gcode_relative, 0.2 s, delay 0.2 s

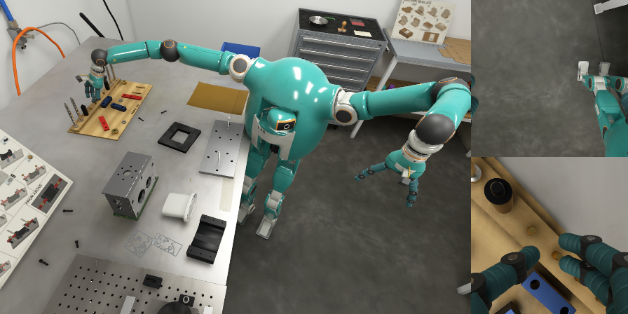R 387 -849 975, 24 -35 -90, -35 -90 26, 16, tips 0 -17 145, 12 16 147, -12 16 147. L 352 435 1193, 1 0 -100, 0 -100 0, 126, tips 0 75 145, 12 -74 147, -12 -74 147. Base. Camera 984 243 1804, -60 -29 -75, -51 86 8

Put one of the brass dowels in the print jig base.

T1 G91 G1 X-0.2 Y-0.5 Z-0.7 A0.0 B0.0 C0.0 S17.0
